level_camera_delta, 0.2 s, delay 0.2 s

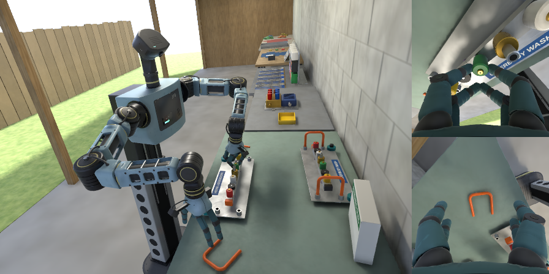R -86 587 598, 1 100 0, -63 0 77, 112, tips 18 -65 131, 19 65 131, -19 65 131, -19 -65 131. L 56 668 1091, -11 97 20, -86 0 -51, 21, tips 19 19 130, 19 -19 131, -19 -6 127, -19 5 126. Base. Camera 1607, -5 43 90, 99 12 0

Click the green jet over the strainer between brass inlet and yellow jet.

R500500500t500501500i500499500m500500500r500500500 L500498500500500500510t500504500i500495500m500496500r500505501 B500500500
